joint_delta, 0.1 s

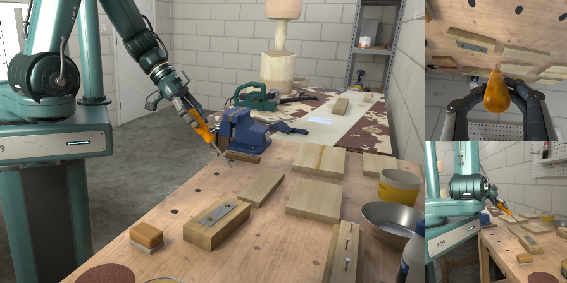R joints -28 -93 11 135 -68 45 30, 174 377 202, 47 48 -74, -79 61 -11, 20, tips 0 -18 122, 10 18 122, -10 15 123. Torso joints 746. Camera 890 146 417, -88 33 -33, 34 94 3

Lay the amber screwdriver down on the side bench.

R453478554517451557439484t500517493i500482493m500491497
